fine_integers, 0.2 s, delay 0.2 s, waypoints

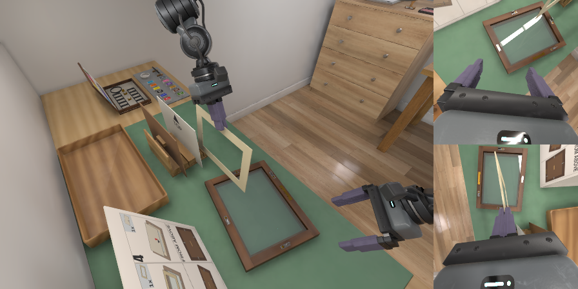R 360 -85 230, 2 46 -89, 100 3 4, 1. L 279 259 140, 43 -47 -77, -74 -67 0, 94. Base. Camera 626 280 618, -40 -58 -72, -81 59 -2
35967,-8474,22973,-19269,-20011,-5151,71,27926,25930,13966,24891,-10969,8985,9400,0,0,0

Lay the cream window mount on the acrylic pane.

35049,559,21456,-19533,-20888,-7228,6,27955,25959,13983,24943,-10911,8930,9400,-27,50,1
